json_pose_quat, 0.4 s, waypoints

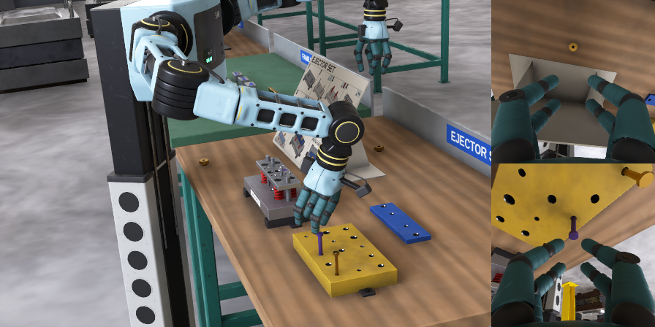R 421 -350 927, -33 9 -94, -25 -97 0, 20, tips 19 -18 131, 19 18 131, -19 18 131, -19 -18 131. L 459 358 1071, -7 -5 -100, 65 -76 0, 36, tips 19 26 131, 19 -26 131, -19 -26 131, -19 26 131. Base. Camera 702 -1615 1521, -29 90 -34, 96 28 -8
{"right": {"position": [0.421, -0.350, 0.927], "rotation": [0.024, -0.977, 0.124, 0.173], "gripper": 0.020, "thumb": [0.019, -0.018, 0.131], "index": [0.019, 0.018, 0.131], "middle": [-0.019, 0.018, 0.131], "ring": [-0.019, -0.018, 0.131]}, "left": {"position": [0.459, 0.358, 1.071], "rotation": [0.013, 0.937, 0.346, -0.040], "gripper": 0.036, "thumb": [0.019, 0.026, 0.131], "index": [0.019, -0.026, 0.131], "middle": [-0.019, -0.026, 0.131], "ring": [-0.019, 0.026, 0.131]}, "base": [0.000, 0.000, 0.000]}

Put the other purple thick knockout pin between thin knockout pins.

{"right": {"position": [0.421, -0.350, 0.908]}, "left": {"gripper": 0.035, "thumb": [0.019, 0.026, 0.132], "middle": [-0.019, -0.026, 0.132]}}
